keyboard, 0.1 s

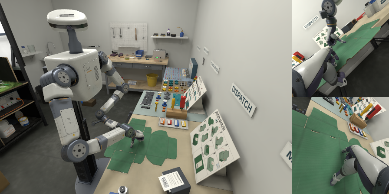R -60 801 773, 1 100 0, 66 -1 75, 72, tips 15 -12 122, 16 107 123, 6 44 75, -10 40 66, -22 39 60. L -230 817 861, 40 89 -22, -77 45 44, 29, tips 16 -17 107, 16 -78 107, 6 -44 74, -10 -40 66, -21 -39 60. Base. Camera 812, 0 47 88, 100 -1 0

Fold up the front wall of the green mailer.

R> x15 L> d5 r6 s2 e1 l1
